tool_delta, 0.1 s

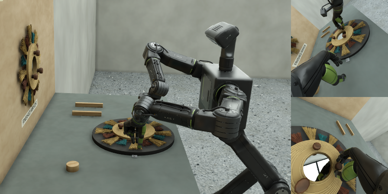R 12 677 1686, -1 100 0, -69 -1 72, 27, tips 14 26 123, 23 69 125, 5 68 125, -10 43 56, -22 42 51. L 4 639 1349, 0 100 0, 32 1 -95, 35, tips 16 -22 124, 23 -72 126, 7 -72 125, -10 -41 66, -21 -39 60. Base. Camera 1580, 2 31 95, 100 -6 0

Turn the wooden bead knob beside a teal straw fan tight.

R499501500501500445504t500498500i500502500m500501500r500500502l500500500 L501500500t500500500i501500500m500500500l500500500 B500500500
